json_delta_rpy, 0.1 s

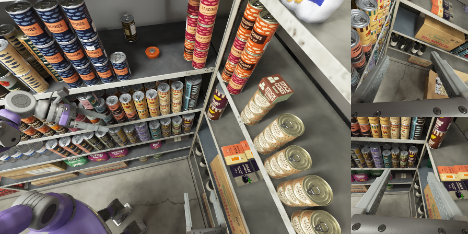R 420 -236 230, 58 64 -51, 76 -65 4, 70. L 358 192 221, 61 -48 -63, -27 -87 41, 80. Camera 332 -203 793, 36 33 -87, 70 -71 2

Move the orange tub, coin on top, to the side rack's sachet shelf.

{"right": {"position": {"x": 7.3, "y": 18.7, "z": 7.1}, "rotation": {"roll": 0.4, "pitch": -0.2, "yaw": -0.4}}}
